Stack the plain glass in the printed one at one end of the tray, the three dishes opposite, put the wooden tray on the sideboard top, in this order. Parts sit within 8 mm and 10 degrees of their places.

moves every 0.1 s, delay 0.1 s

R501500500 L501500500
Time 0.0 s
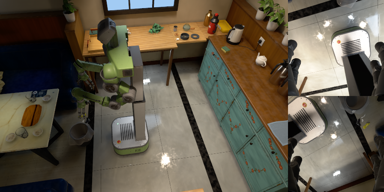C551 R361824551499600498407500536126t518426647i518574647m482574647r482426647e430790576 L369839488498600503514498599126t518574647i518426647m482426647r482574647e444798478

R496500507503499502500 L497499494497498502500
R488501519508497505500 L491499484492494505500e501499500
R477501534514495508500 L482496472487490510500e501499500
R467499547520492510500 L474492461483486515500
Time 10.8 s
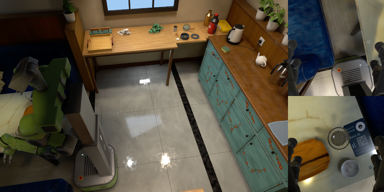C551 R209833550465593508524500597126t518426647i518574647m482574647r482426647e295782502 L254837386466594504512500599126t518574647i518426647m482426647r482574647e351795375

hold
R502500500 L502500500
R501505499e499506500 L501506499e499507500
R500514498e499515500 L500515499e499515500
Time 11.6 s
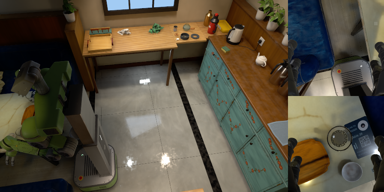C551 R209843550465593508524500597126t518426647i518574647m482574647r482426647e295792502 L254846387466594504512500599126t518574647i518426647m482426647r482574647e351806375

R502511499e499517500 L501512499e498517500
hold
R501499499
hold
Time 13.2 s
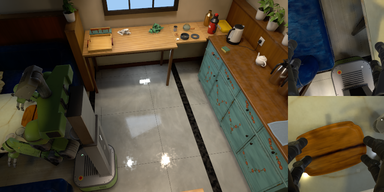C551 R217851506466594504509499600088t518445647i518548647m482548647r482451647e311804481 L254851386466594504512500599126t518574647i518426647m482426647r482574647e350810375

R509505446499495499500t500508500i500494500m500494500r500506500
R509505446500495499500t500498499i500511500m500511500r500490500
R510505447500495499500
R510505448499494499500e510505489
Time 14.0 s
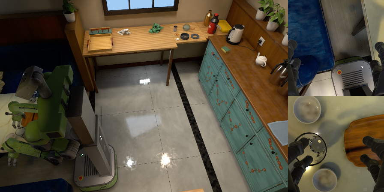C551 R224856461468595499495499600091t518447647i518553647m482553647r482447647e320806470 L255851386466594504512500599126t518574647i518426647m482426647r482574647e350810375

R506503467499496500500
R504501478
R503500490
hold
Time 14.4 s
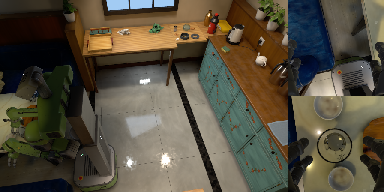C551 R225857450468595498491500600091t518447647i518553647m482553647r482447647e320806469 L255851386466594504512500599126t518574647i518426647m482426647r482574647e350810375

hold
hold
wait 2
R500500501
hold
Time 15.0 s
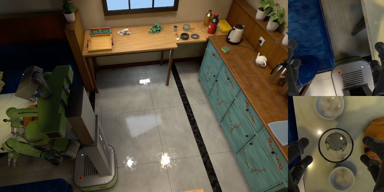C551 R225857450468595497491500600091t518447647i518553647m482553647r482447647e320806469 L255851386466594504512500599126t518574647i518426647m482426647r482574647e350810375

hold
hold
R500507500t500507500i500496500m500496500r500504500
R499516499
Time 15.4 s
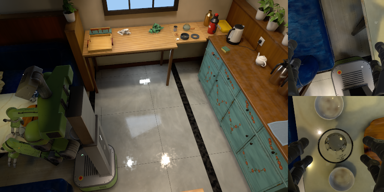C551 R225857450468595497491500600091t518447647i518553647m482553647r482447647e320806469 L255851386466594504512500599126t518574647i518426647m482426647r482574647e350810375

R499521499
R500521500t500501500i500496500m500496500r500504500
R500518500i500496500m500496500r500504500
R501514500t500501500i500496500m500496500r500504500
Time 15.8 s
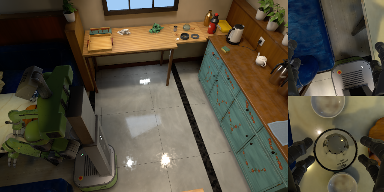C551 R224866450468595497491500600080t518453647i518549647m482549647r482452647e320809468 L254851386466594504512500599126t518574647i518426647m482426647r482574647e350810375

R501508500t500502500i500496500m500496500r500504500
Rt500503500i500496500m500496500r500504500
R501499500i500496500m500496500r500504500
Rt500503500i500495500m500495500r500504500
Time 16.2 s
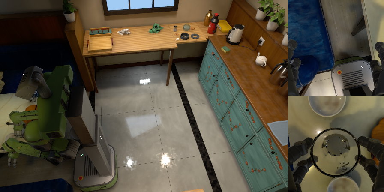C551 R224869450468595497491500600072t518455647i518543647m482543647r482457647e320810469 L255851386466594504512500599126t518574647i518426647m482426647r482574647e350810375

Rt500504500i500495500m500495500r500505500
Rt500505500i500500499m500495500r500500499
Rt500500499m500499500
Rt500505499i500491499m500492499r500508499
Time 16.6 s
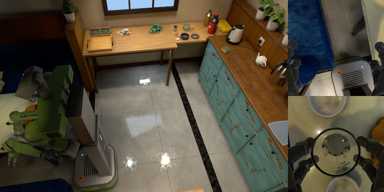C551 R224869450468595497491500600069t518458647i518543647m482541647r482458647e320810469 L255851386466594504512500599126t518574647i518426647m482426647r482574647e350810375

Rt500511499i500482498m500484497r500517498
Rt500515499i500477497m500478496r500523497
R501498500
R501491501t500514498
R500483505
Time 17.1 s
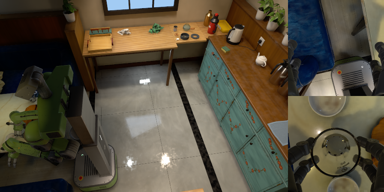C551 R225869450468595497491500600065t519459647i518540646m482539646r482460646e320810469 L254851386466594504512500599126t518574647i518426647m482426647r482574647e350810375

R500476518500502500500
R500474531500504500500
R498481543500505500500
R498490550500505500500
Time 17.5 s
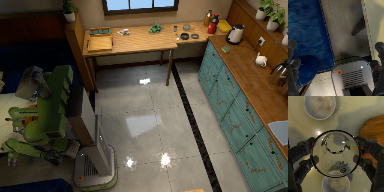C551 R224859460468595498495500600060t519461646i518537647m482538646r482460647e320807471 L255851386466594504512500599126t518574647i518426647m482426647r482574647e350810375

R498496552500505500500
R498499551501505500500
R498502545501505500500
R499504536501504500500
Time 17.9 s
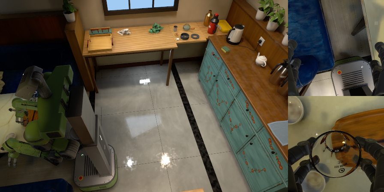C551 R223858482468595500502500600060t519461646i518537647m482538646r482461647e319807475 L254851386466594504512500599126t518574647i518426647m482426647r482574647e350810375

R500506524501503500500
R501507515
R501505507500501500500
hold
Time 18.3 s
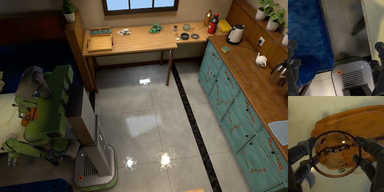C551 R223862492469595502506500600060t519461646i518537647m482538646r482461647e318807476 L254851386466594504512500599126t518574647i518426647m482426647r482574647e350810375

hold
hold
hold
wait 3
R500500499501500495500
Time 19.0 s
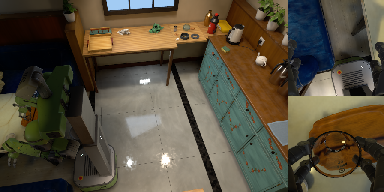C551 R222862492469595502506500600060t519461646i518537647m482538646r482461647e318807476 L254851386466594504512500599126t518574647i518426647m482426647r482574647e350810375

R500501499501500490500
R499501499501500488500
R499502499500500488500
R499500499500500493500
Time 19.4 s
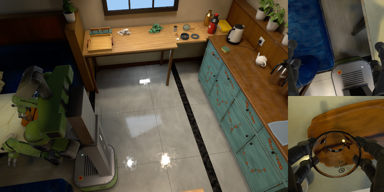C551 R222863492483598503506498600060t519461646i518537647m482538646r482461647e308804477 L254851386466594504512500599126t518574647i518426647m482426647r482574647e350810375

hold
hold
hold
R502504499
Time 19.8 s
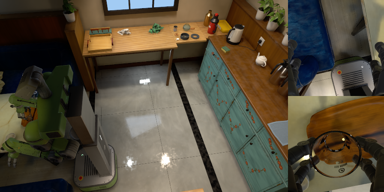C551 R222863492487599503506498600060t519461646i518537647m482538646r482461647e307803477 L255851386466594504512500599126t518574647i518426647m482426647r482574647e351810375

R502509499
R501511499
R500508500500500500500
R501506500
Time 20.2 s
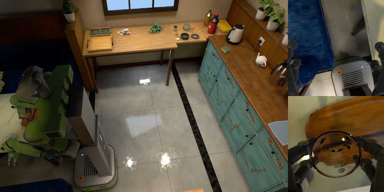C551 R222867492487599503506498600060t519461646i518537647m482538646r482461647e307804477 L254851386466594504512500599126t518574647i518426647m482426647r482574647e350810375

R502503500
hold
Ri501483497m501480496r501521496
R501499499
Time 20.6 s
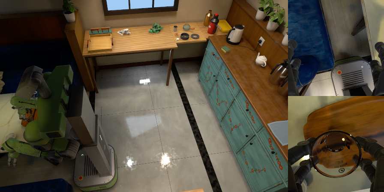C551 R222869492487599503506498600060t519461646i518537647m482538646r482461647e307805477 L255851386466594504512500599126t518574647i518426647m482426647r482574647e350810375

hold
R501500500t499508499i501487498m501485498r501516498
Rt500503500i500495500m500495500r500505500
Rt500499500i500501500m500501500r500499500
Rt500499500i500501500m500501500r500499500
Rt500498500i500502500m500502500r500498500
Rt500498500i500502500m500502500r500498500
R501498499t500494500i500507500m500506500r500495500
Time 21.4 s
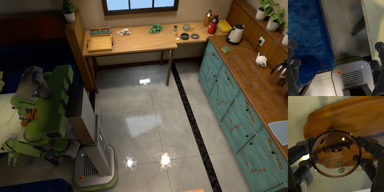C551 R222869492487599503506498600065t519459646i518540647m482540647r482458647e307805477 L254851386466594504512500599126t518574647i518426647m482426647r482574647e350810375

R501491499t500490500i500512500m500511500r500490500e499501500 Le499499500
R501482500t500489500i500512500m500512500r500490500
R501469502500501501500
R500458505500502501500
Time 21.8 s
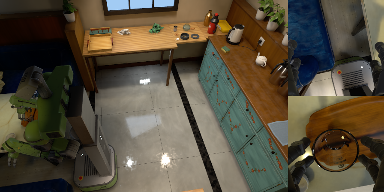C551 R222864492487599503507498600087t519448646i518551647m482551647r482449647e307805477 L254851386466594504512500599126t518574647i518426647m482426647r482574647e350810375

R496457515501504502500
R493465527501506503500r500499500
R490481539501507504500t499500500
R488496546501508505500
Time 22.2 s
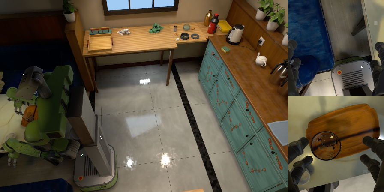C551 R220848500483598505514498599091t519446646i518553647m482553647r482447647e306799479 L255851386466594504512500599126t518574647i518426647m482426647r482574647e350810375

R488505549501508506500
R488508549501508506500
R488509549502508506500
R488509549502509506500
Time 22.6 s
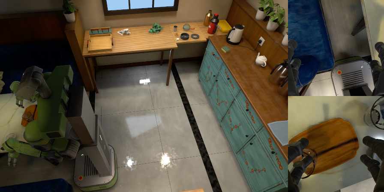C551 R213851524475596509527498596091t518446646i518553647m482553647r482447647e299799489 L254851386466594504512500599126t518574647i518426647m482426647r482574647e351810375

R488510548502509506500
R488509547502508506500
R489509544502507506500
R491507538501506505500
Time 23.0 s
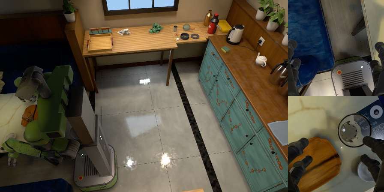C551 R208855545469594513539500592091t518446646i518553647m482553647r482447647e294798498 L254851386466594504512500599126t518574647i518426647m482426647r482574647e351810375

R493505529501505504500
R496503519502504503500
R498501508
R500500501
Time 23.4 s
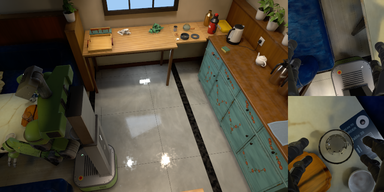C551 R205857555467593516544500590091t518446646i518553647m482553647r482447647e291798502 L254851387466594504512500599126t518574647i518426647m482426647r482574647e351810375

hold
R501499499
R501500500t500503500i500498500m500498500r500502500
R500507499t500506500i500496500m500495500r500504500
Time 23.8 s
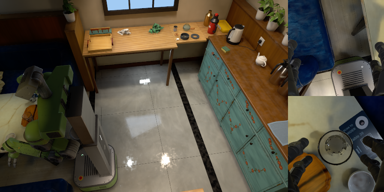C551 R205857554467593517544500590091t518446646i518553647m482553647r482447647e291798502 L255851386466594504512500599126t518574647i518426647m482426647r482574647e351810375

R500514498t500505500r500504500
R500519498i500496500m500495500r500504500
R500520499t500501500i500496500m500495500r500505500
R501519499t500501500i500496500m500495500
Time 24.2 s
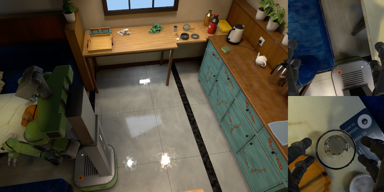C551 R205865554467593517544500590081t518452646i518548647m482547647r482452647e291800502 L254851386466594504512500599126t518574647i518426647m482426647r482574647e351810375

R502514499t500502500i500496500m500495500r500505500
R502506499t500503500i500495500m500495500r500505500
R501501499t500503500i500495500m500495500r500505500
Rt500504500i500495500m500495500r500505500
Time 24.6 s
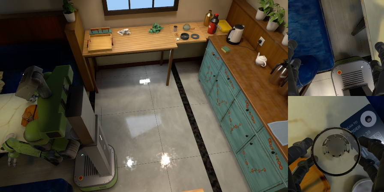C551 R205869554467593517544500590072t518455646i518543647m482541647r482458647e291801502 L255851387466594504512500599126t518574647i518426647m482426647r482574647e351810375

Rt500505500i500495500m500495500r500505500
Rt500501500i500500499m500501500r500500499
Rt500505500i500492499m500492499r500508499
Rt500511499i500484498m500484498r500516498
Rt500515499i500477497m500477496r500522497
Rt500515498
Rt500514498
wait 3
R501497499
hold
hold
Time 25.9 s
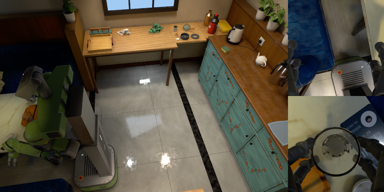C551 R205869554467593517544500590066t518458646i518540647m482539647r482460646e291801502 L254851387466594504512500599126t518574647i518426647m482426647r482574647e351810375

hold
R502491497
R503483493500499500500
R506476483500498500500
R509472472500497500500e514503483
